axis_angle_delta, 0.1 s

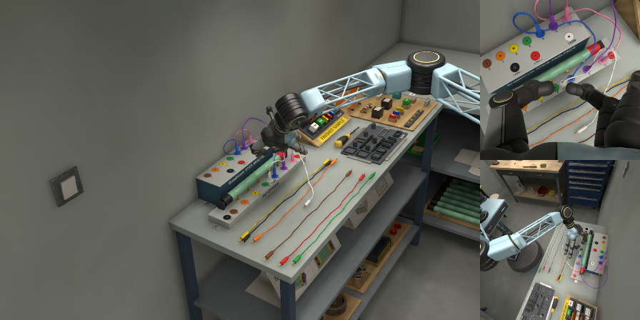R 906 -35 159, 48 -30 -82, -62 -78 -7, 19, tips 0 -22 158, 30 125 157, 0 20 160, -30 125 157. Base. Camera 141 1331 1099, 46 -71 -52, -86 -51 -7

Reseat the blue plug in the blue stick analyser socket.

position: 3.9 -0.8 0.7; rotation: -0.69 -0.58 0.43 14.7; gripper: 1.9; thumb: 0.0 0.0 0.0; index: 0.0 -0.1 0.0; middle: 0.0 0.0 0.0; ring: 0.0 0.0 0.0
base: 0.0 0.0 0.0
